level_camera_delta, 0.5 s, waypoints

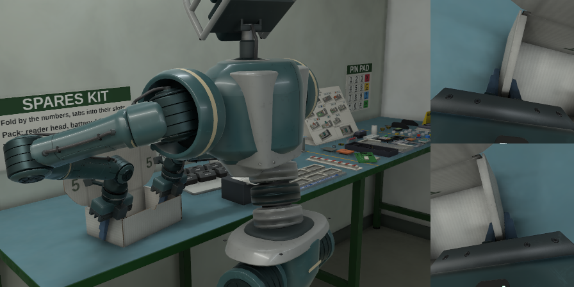R -175 524 1383, -26 94 20, 61 0 79, 11. L -314 523 1200, -27 94 20, 61 0 80, 14. Base. Camera 1346, 0 22 98, 100 2 0

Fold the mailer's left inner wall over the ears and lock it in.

R500501500500500500536 L500501500500500500522 B500500500
